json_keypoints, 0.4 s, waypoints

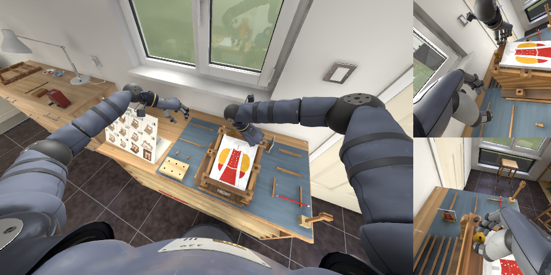R 561 -172 1024, 41 -12 -91, -50 -86 -11, 19, tips 15 30 124, 24 63 125, 5 64 125, -10 40 63, -21 39 57. L 589 187 1086, 9 -25 -96, -32 91 -26, 40, tips 15 -19 125, 24 -74 126, 6 -75 125, -10 -40 66, -21 -39 59. Base. Head 6 52. Camera 126 8 1558, 61 6 -79, 11 -99 0
{"right": {"points": [512.5, -157.2, 1132.5, 570.9, -155.2, 1025.9, 551.6, -188.6, 1021.7], "thumb": [15.3, 29.8, 124.0], "index": [23.8, 63.1, 124.7], "middle": [5.4, 64.2, 124.9], "ring": [-9.7, 40.3, 63.0], "little": [-20.8, 39.4, 56.9]}, "left": {"points": [578.3, 216.3, 1202.1, 579.9, 214.1, 1078.4, 599.0, 159.0, 1094.3], "thumb": [15.0, -19.1, 124.7], "index": [24.0, -74.3, 125.6], "middle": [6.0, -74.7, 124.8], "ring": [-9.8, -39.9, 66.2], "little": [-21.4, -39.2, 59.5]}, "base": [0.0, 0.0, 0.000], "head": [0.105, 0.909]}

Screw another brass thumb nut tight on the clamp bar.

{"right": {"points": [512.3, -158.4, 1131.1, 570.4, -166.1, 1025.7, 552.2, -180.1, 1019.4], "thumb": [17.2, 49.7, 117.3], "index": [22.7, 54.6, 122.2], "middle": [5.3, 54.5, 121.2], "ring": [-9.7, 40.4, 59.0], "little": [-20.9, 40.1, 53.3]}, "left": {"points": [577.8, 215.8, 1202.4, 579.5, 213.5, 1078.8, 598.5, 158.8, 1094.6], "thumb": [15.6, -19.4, 124.3], "index": [24.0, -74.2, 125.5], "ring": [-9.8, -39.8, 65.7], "little": [-21.2, -39.0, 58.9]}}
